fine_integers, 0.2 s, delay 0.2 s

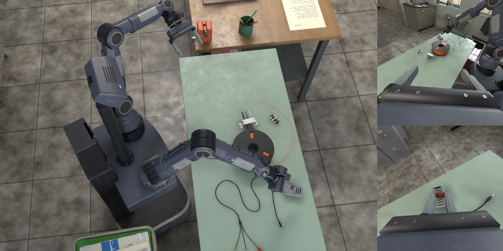R 548 -538 894, 52 -46 -72, -73 -67 -11, 23. L 470 209 1119, 10 -88 -47, -99 -14 5, 110. Base. Camera -107 -862 2687, 21 41 -89, 87 -50 -3
54777,-53751,89443,24799,-11533,10618,2323,46989,20946,111933,16956,-14263,9743,11000,0,0,0

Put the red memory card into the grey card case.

57412,-54857,88309,24036,-8718,12157,2004,47016,20950,111920,16947,-14267,9752,11000,12,5,5
